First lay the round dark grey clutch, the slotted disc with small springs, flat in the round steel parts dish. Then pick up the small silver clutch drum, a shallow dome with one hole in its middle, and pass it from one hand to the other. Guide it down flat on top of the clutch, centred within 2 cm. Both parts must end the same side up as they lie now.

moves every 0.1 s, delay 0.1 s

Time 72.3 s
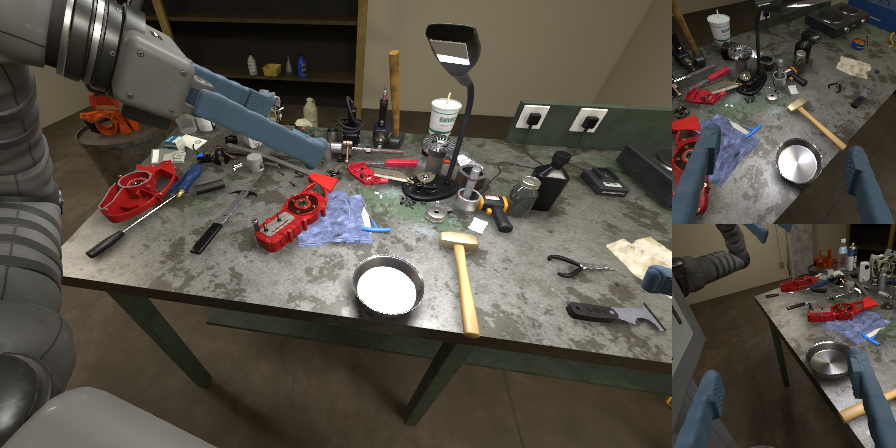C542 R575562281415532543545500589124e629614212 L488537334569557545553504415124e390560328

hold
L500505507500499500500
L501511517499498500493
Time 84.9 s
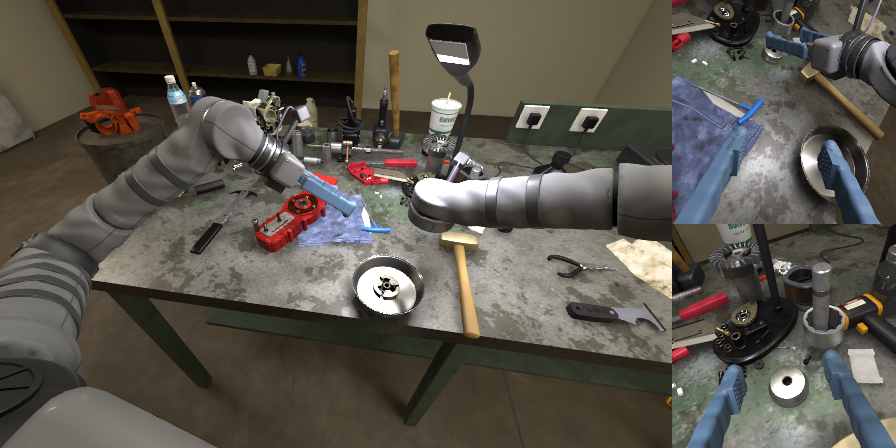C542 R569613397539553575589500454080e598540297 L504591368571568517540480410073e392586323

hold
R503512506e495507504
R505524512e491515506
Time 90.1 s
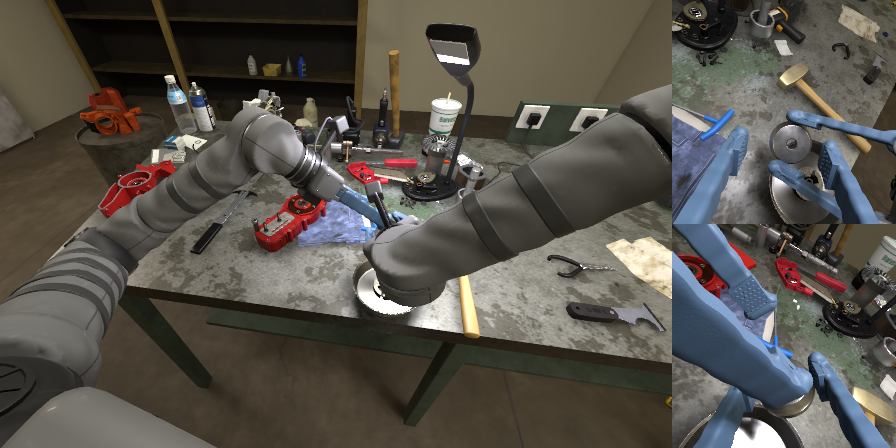C542 R527603361506555583583451526050e581508292 L522596359571568517540480410073e405592329

L518522497
L517520500
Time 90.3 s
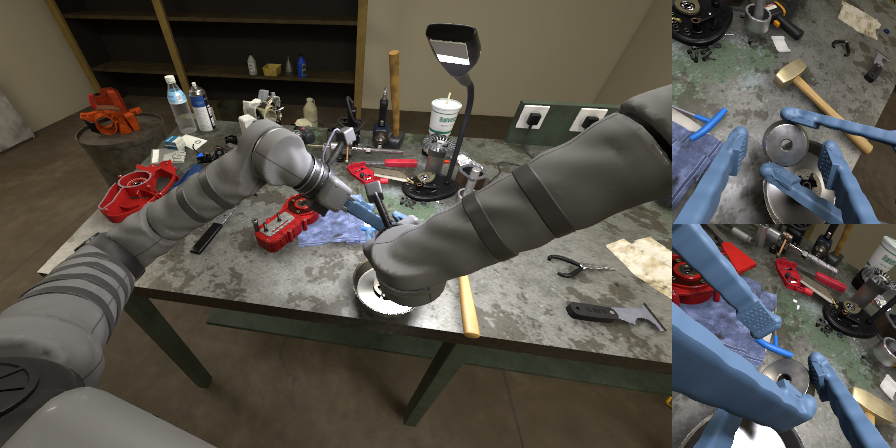C542 R527603361506555583583451526050e581508292 L525600358571568517540480410073e408595328

L516519501
L511513501
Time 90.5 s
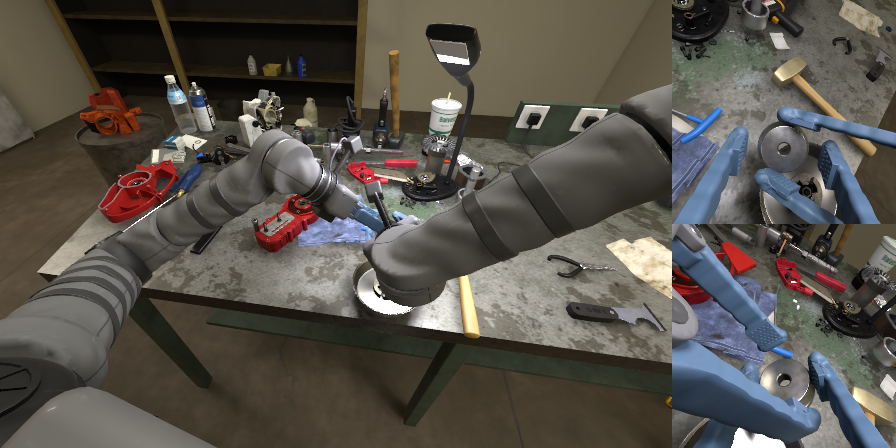C542 R527603361506555583583451526050e580508292 L528603359571568517540480410073e410596328

hold
L501501500
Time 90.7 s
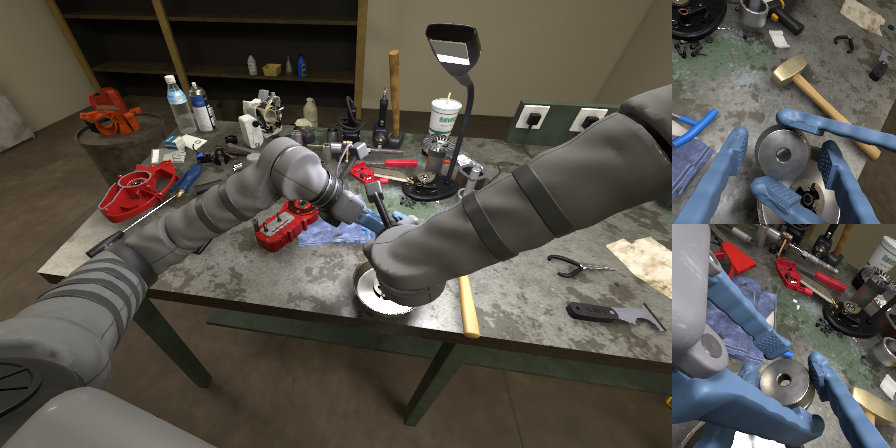C542 R527603361506555583583451526050e580508292 L530605359571568517540480410073e411597328

L500499500500500500460
L500499500500500500460
L500500500500500500460
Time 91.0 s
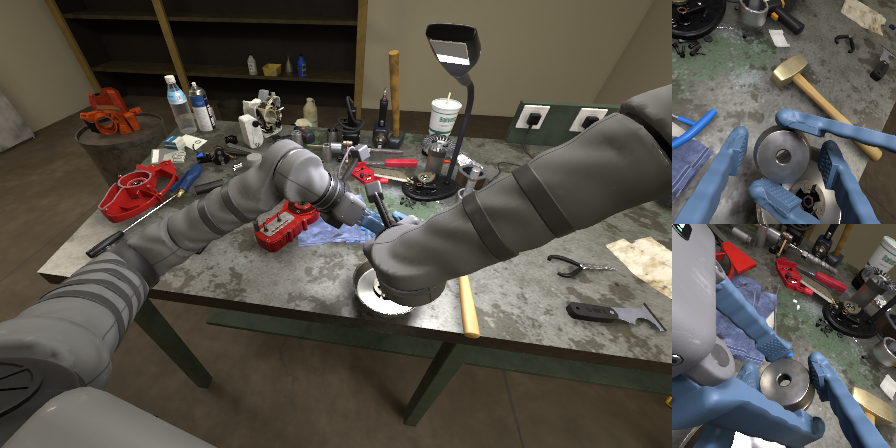C542 R527603361506555583583451526050e581508292 L530605359571568517540480410073e411597328

hold
L500500500500500500460
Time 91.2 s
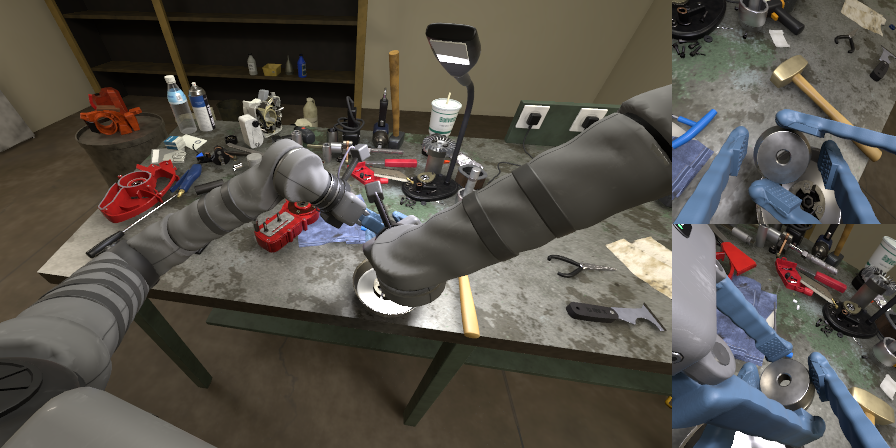C542 R527603361506555583583451526050e581508292 L530605359571568517540480410053e411597328

L500500499500500500490
L500500500500500500490
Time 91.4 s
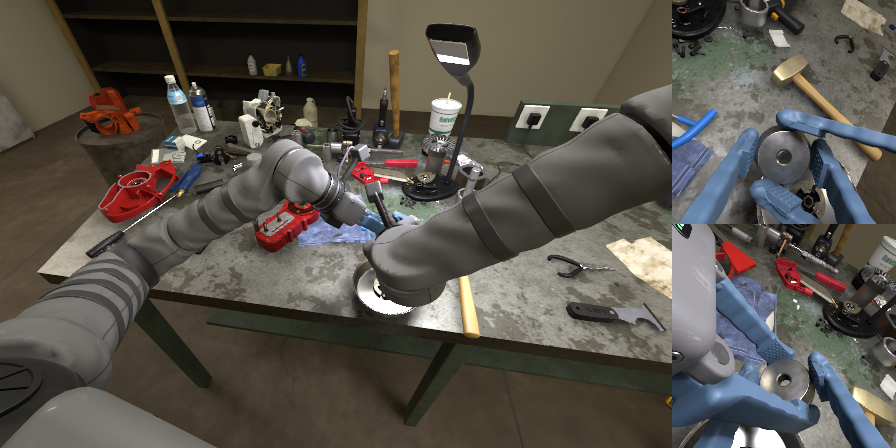C542 R527603361506555583583451526050e581508292 L530605359571568517540480410052e411597328

L500500500500500500490
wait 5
R500500500500500500518
hold
hold
hold
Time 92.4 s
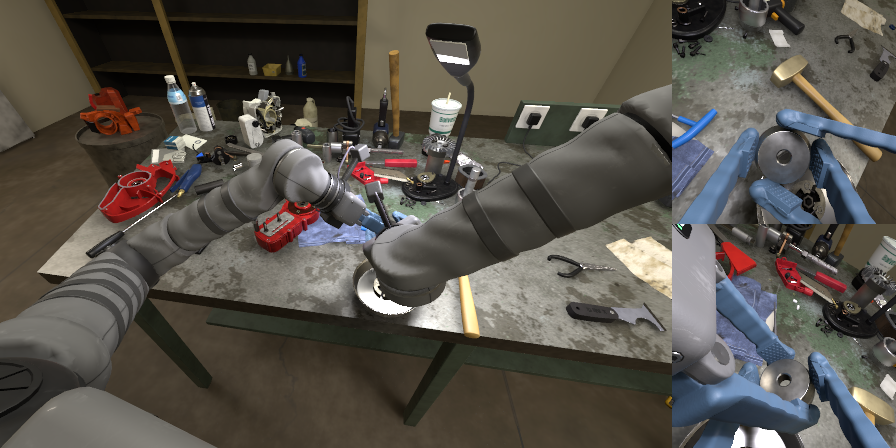C542 R527603361506555583583451526050e581508292 L530605359571568517540480410052e411597328

hold
hold
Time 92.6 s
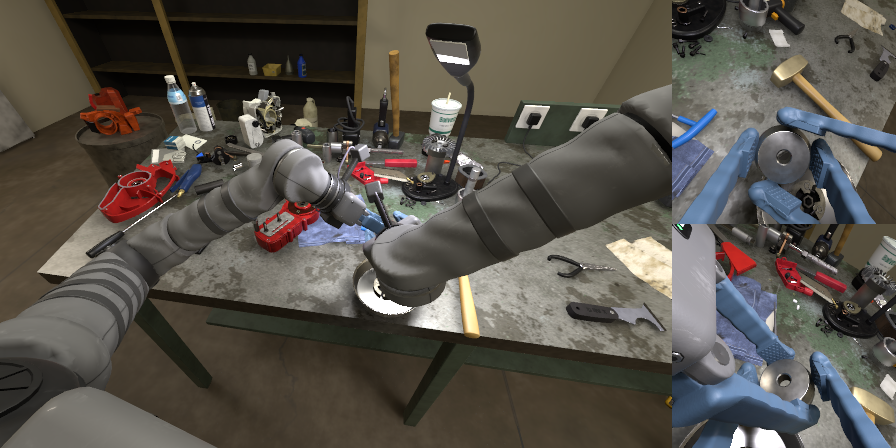C542 R527603361506555583583451526068e581508292 L530605359571568517540480410052e411597328

R501498493
R503495482
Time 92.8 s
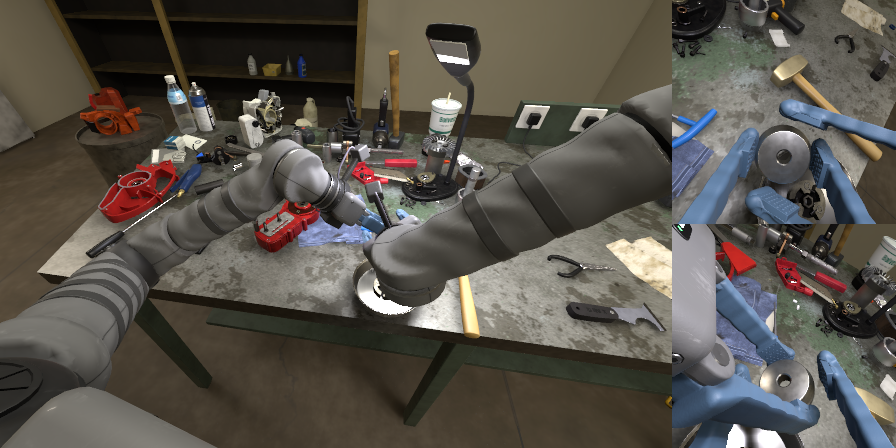C542 R527603360506555583583451526068e581508292 L530605359571568517540480410052e411597328

R506491468
R509488458e502477484
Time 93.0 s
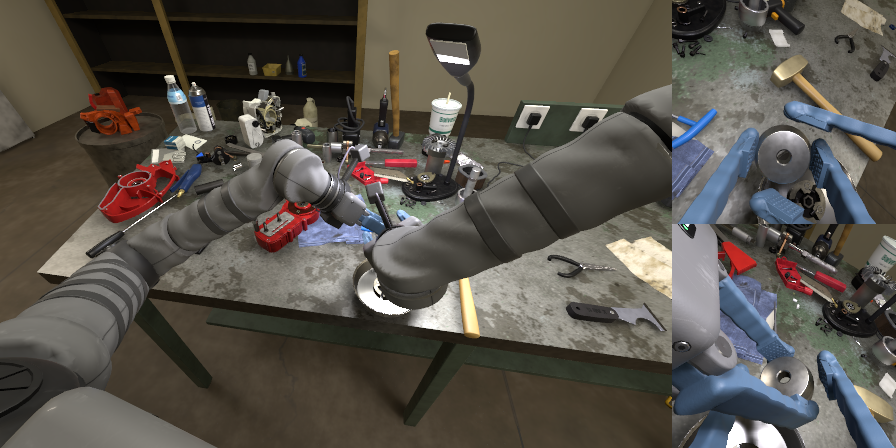C542 R527602357506555583583451526068e581506290 L530605359571568517540480410052e411597328

R519489458498500500503e512476479
R535492466495500500503e531479473
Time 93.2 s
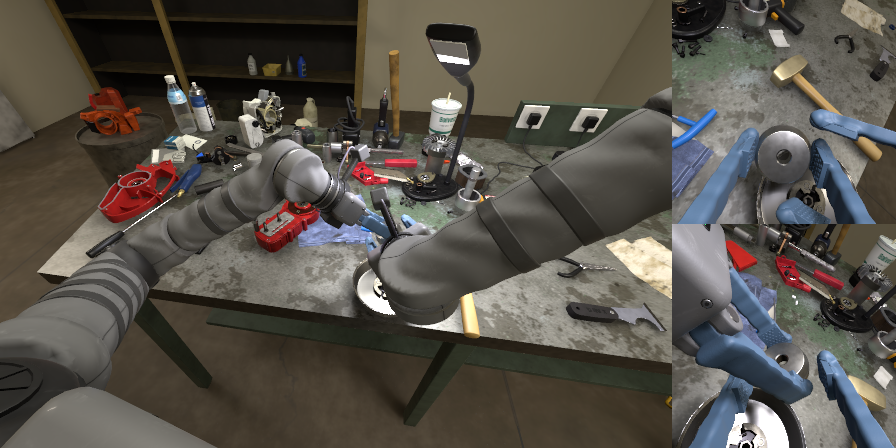C542 R530600348505555583583451527068e582502287 L530605359571568517540480410052e411597328

R552496478492500500504e553487467 L500500497500500502500
R562499486490500500500e566493460 L500500494500499506500
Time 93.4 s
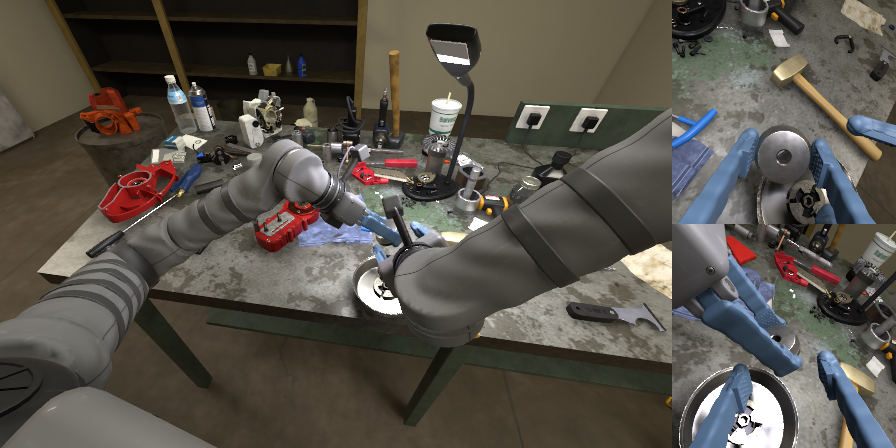C542 R535599344506557582583452528072e590499282 L530605359571568517540480410052e411597328

R565500491490500500500e574504455 L500500489499498510500
R565501493490500501500e580518451 L499501485498497515500
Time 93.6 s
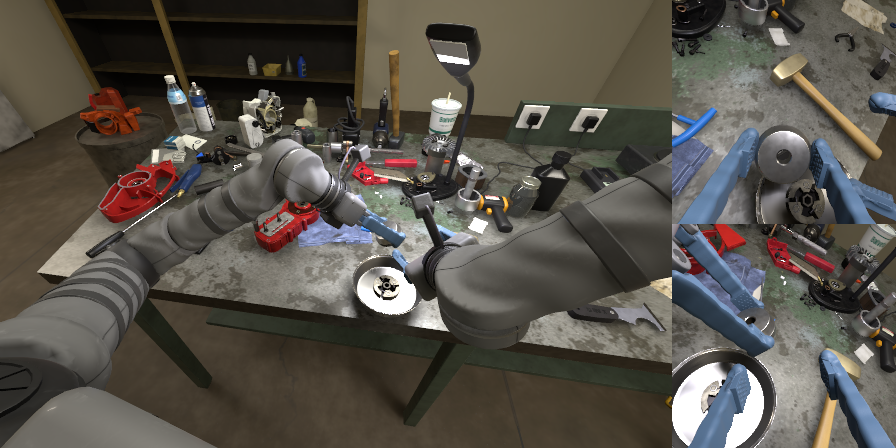C542 R546599342505562579583454531072e602499274 L529605358569570517541482411052e412595330

R560501494491500501503e576527452 L499501481498497518500
R549501495492500501500e561529458 L499501479498496520500
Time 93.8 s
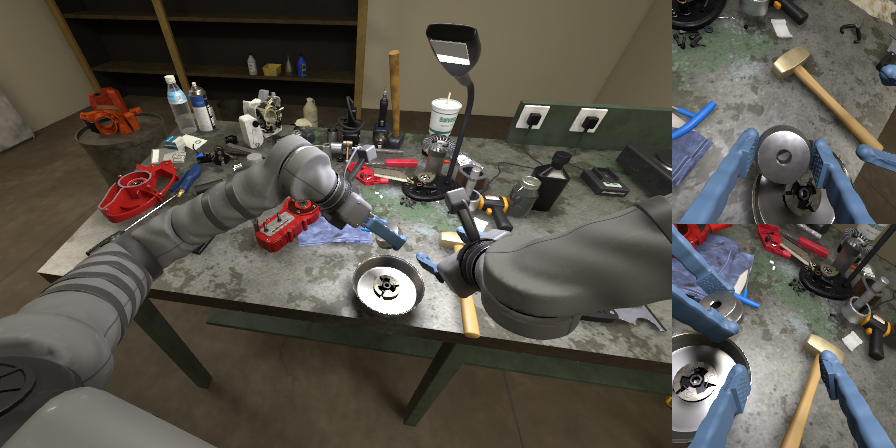C542 R557599341505566575584456533075e616503266 L530605355563576517544484412052e416591334

R534501497e540522470 L498501478498496521500
R518500499e520512484 L498502478497496521500
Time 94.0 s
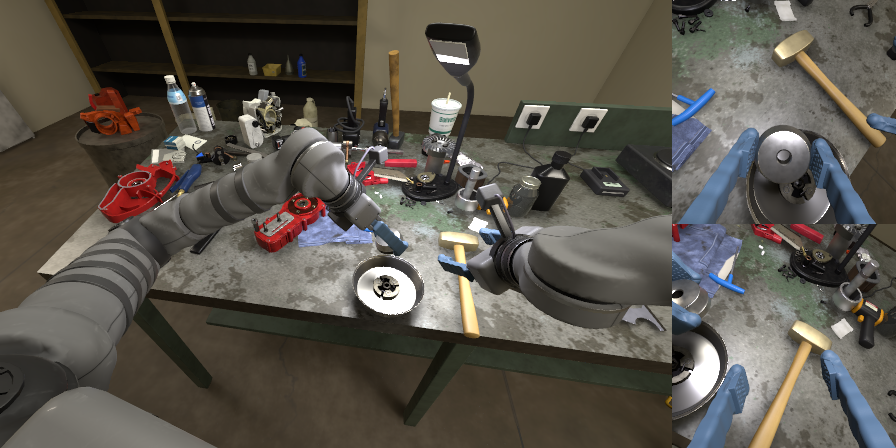C542 R566599340505570571584458535075e624508260 L529605350550585518548490413052e420585338

R507500499499500500500e507505495 L498508477497496520500
L498516476498497519500e531471515
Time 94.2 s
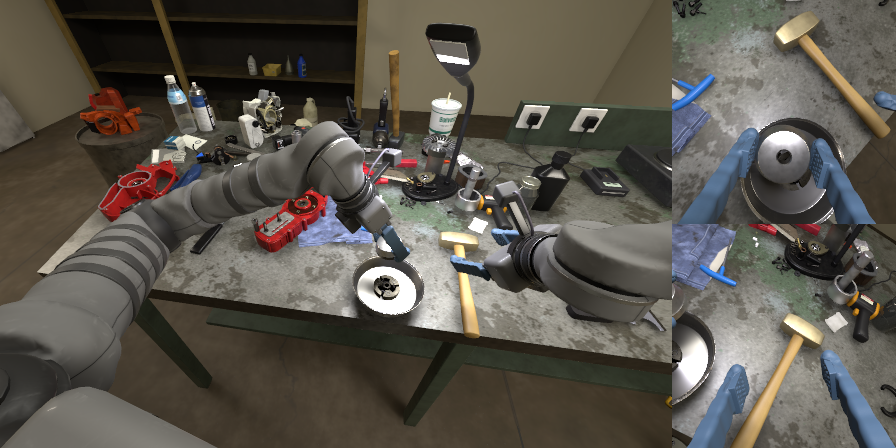C542 R568599340504570571584459536075e626509258 L529606348542589518551493414052e426579342

R500500500 L498524478498497515500e523479510
L499526483
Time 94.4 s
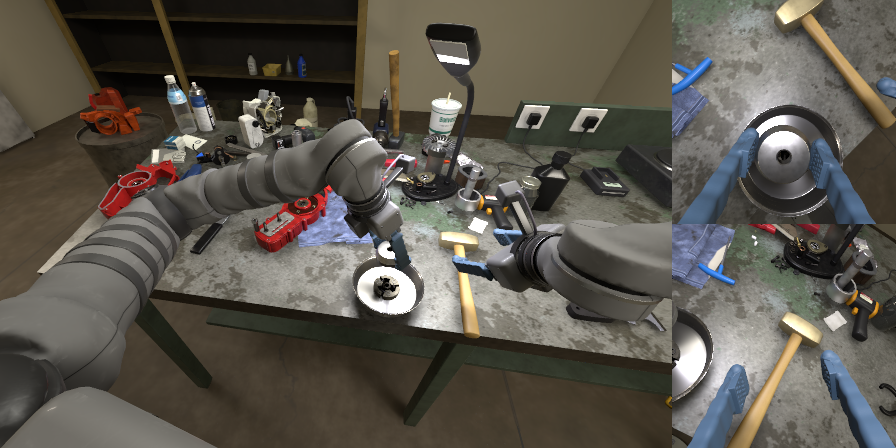C542 R568599340505571571584459536075e627509258 L529609343532593517553498415052e431575344

L499522490499499504500
L500513495
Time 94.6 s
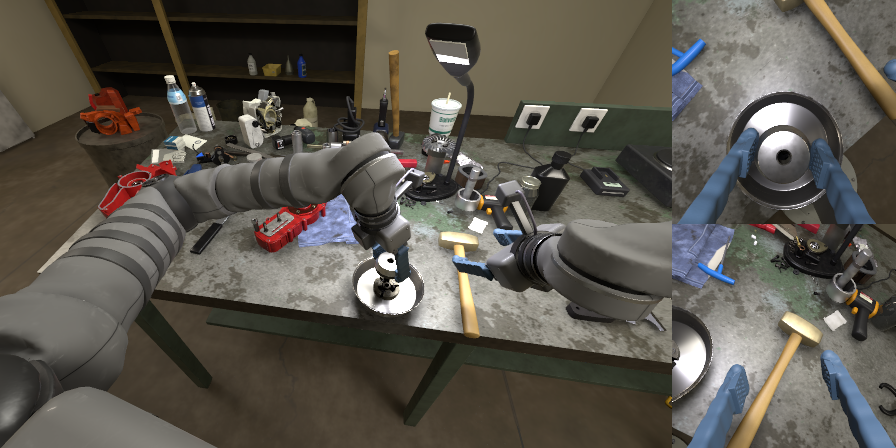C542 R568599340505571571584459536075e626509258 L528614340526595517554500416052e432575344

hold
hold
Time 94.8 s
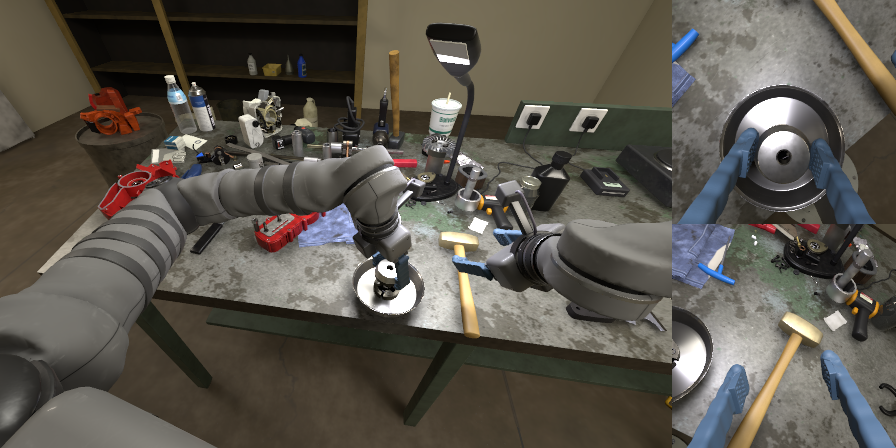C542 R568599340505571571584459536075e627509258 L529616340526595517554500416052e433576344

hold
L500508499e498499500
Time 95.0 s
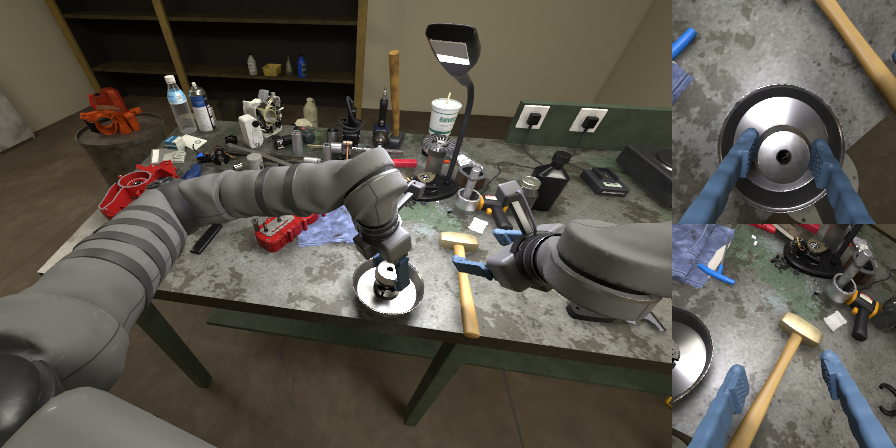C542 R568599340505571571584459536075e627509258 L529616340526595517554500416052e433576344

L500516499e496499500
L500520499
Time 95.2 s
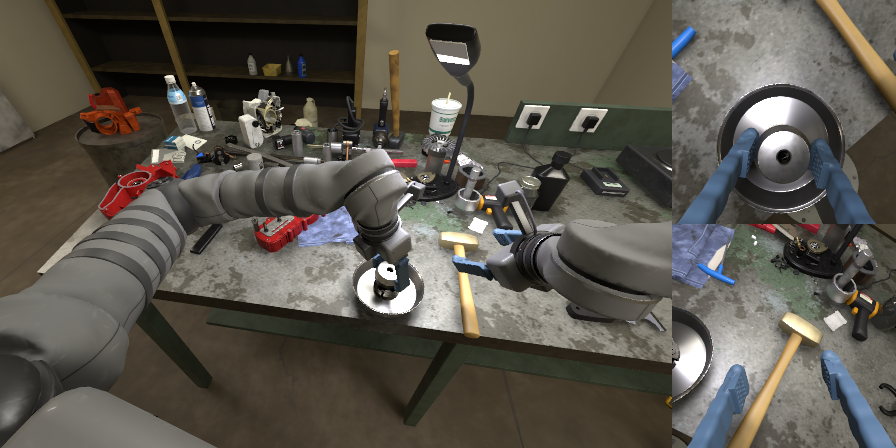C542 R568599340505571571584459536075e627509258 L529619340526595517554500416052e432576344

L500517500
L500514500
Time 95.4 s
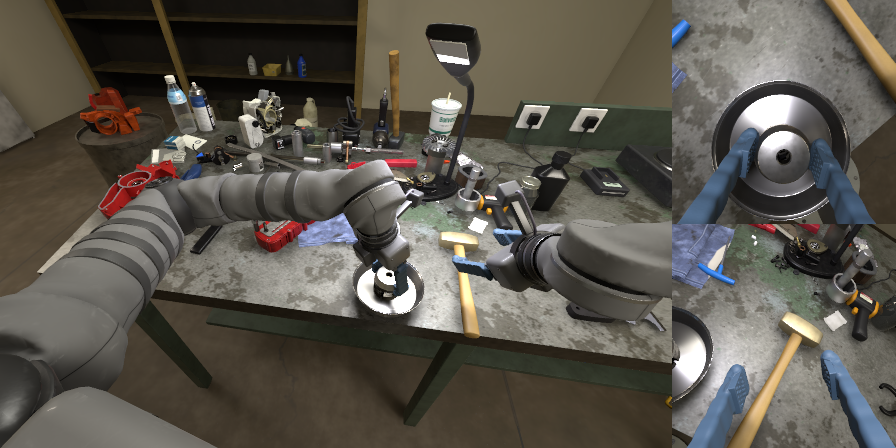C542 R568599340505571571584459536075e627509258 L529621340526595517554500416052e431576343

L500511500
L500507500
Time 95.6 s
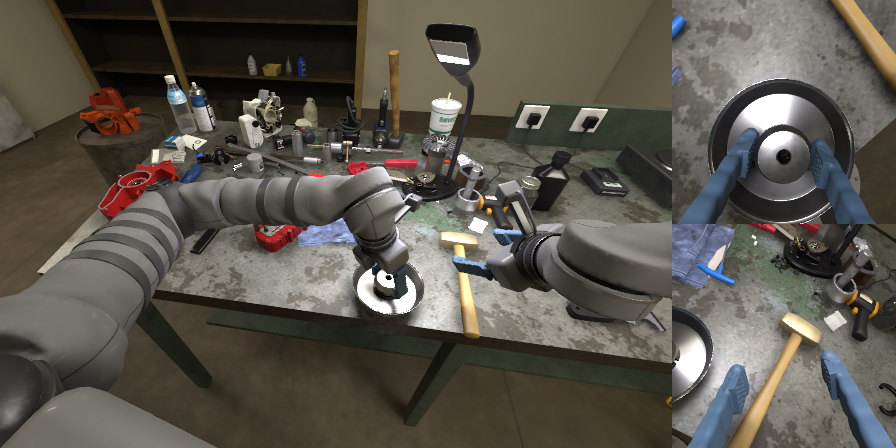C542 R568599340505571571584459536075e627509258 L529624340526595517554500416052e431578343

hold
hold
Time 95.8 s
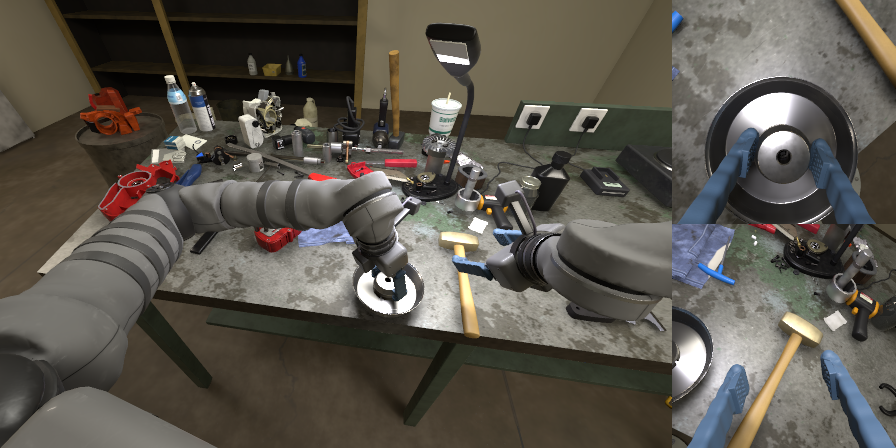C542 R568599340505571571584459536075e627509258 L529624340526595517554500416052e431578343

hold
L500500500500500500518
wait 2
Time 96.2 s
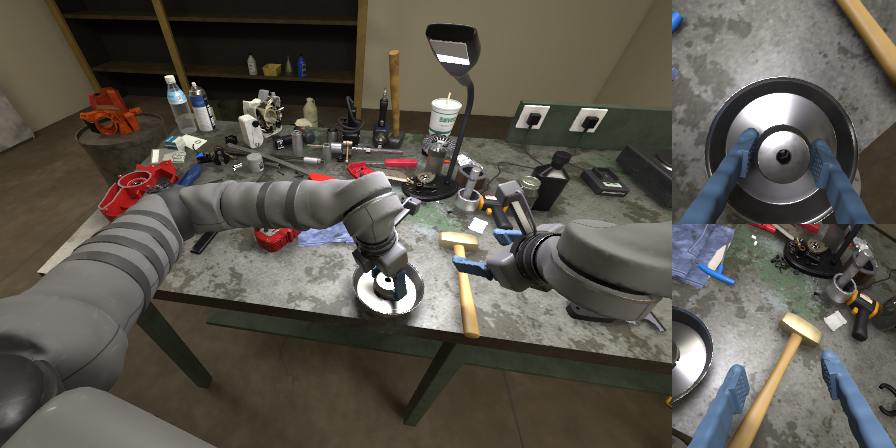C542 R568599340505571571584459536075e627509258 L529624340526595517554500416056e431578343

hold
hold
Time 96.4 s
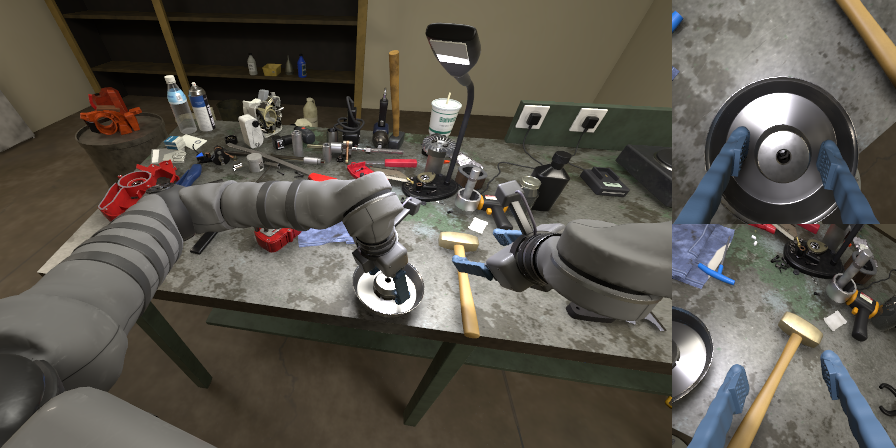C542 R568599340505571571584459536075e627509258 L529624340526595517554500416070e431578343

hold
L499494499
L498484499
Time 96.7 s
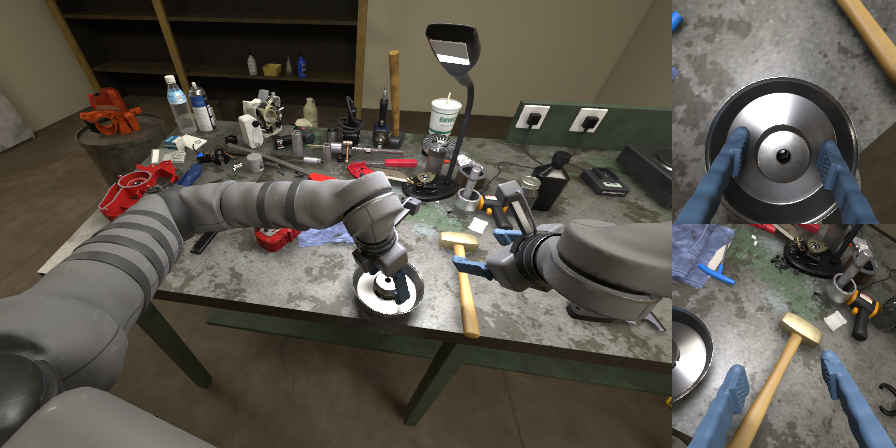C542 R568599340505571571584459536075e627509258 L529623340526595517554500416070e431578343

L496471499
L493462500501500499500
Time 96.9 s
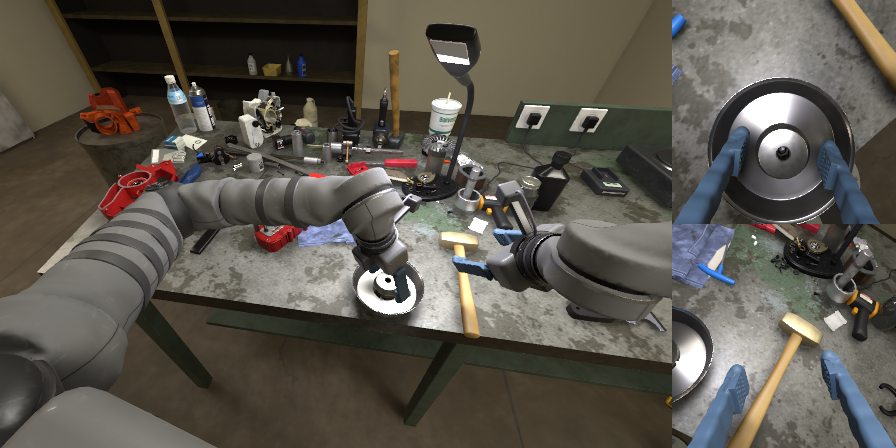C542 R568599340505571571584459536075e627509258 L528618339526595517554500416070e431576343

L487459505503500496504
L479461513505500491500
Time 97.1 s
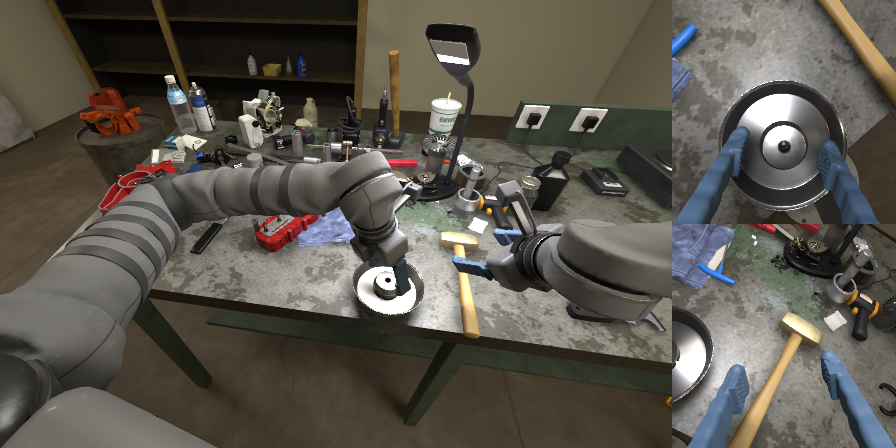C542 R568599340504571571584459536075e627509258 L526613340528594518554500416070e429572344

L472466523508500487509
L467472528510500484500
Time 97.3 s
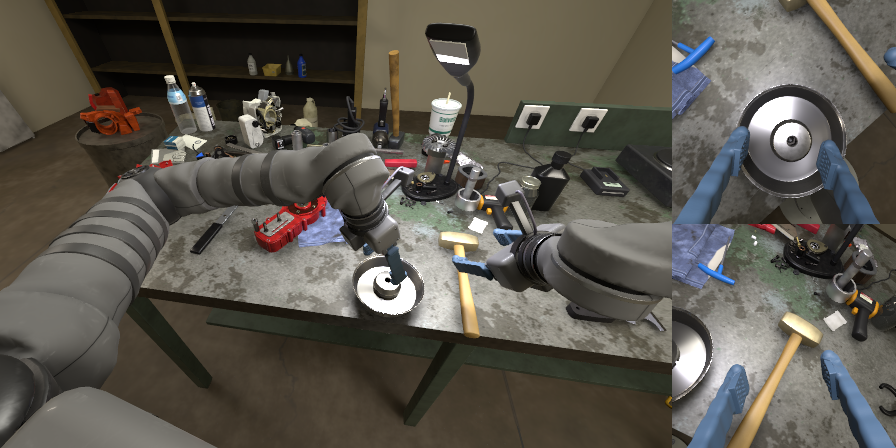C542 R568599340504571571584459536075e627509258 L522607343534591522554500416075e421570342

L465476530511500484508
L466478530510500484500
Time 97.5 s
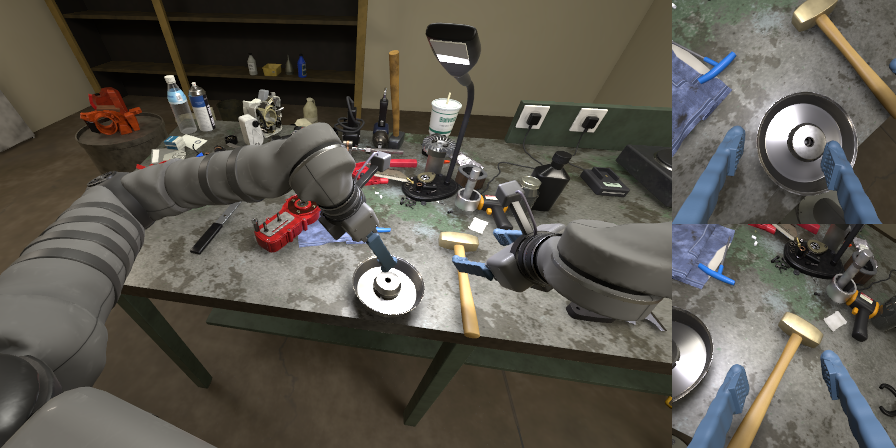C542 R568599340504571571584459536075e627509258 L516602348543586528554500416083e410572338

L470481527509500485500
L475484522508500488500
